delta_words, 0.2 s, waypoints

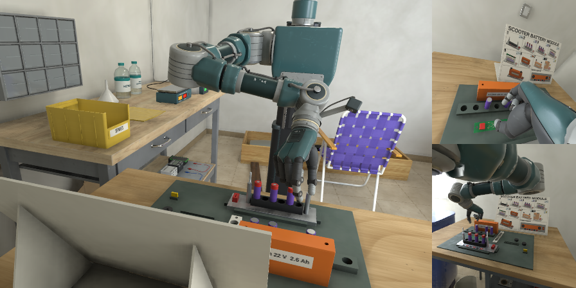R 202 306 543, 18 95 -27, -71 -6 -70, 20, tips 15 22 125, 15 72 125, 7 43 74, -10 41 66, -22 39 60. Base. Camera 1250, 1 35 94, 100 -4 0

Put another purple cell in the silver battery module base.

R up 3 near 32 tipnear 1 cw 9 close 1t500500500i500499500m500500499r500500500l500500500 B500500500
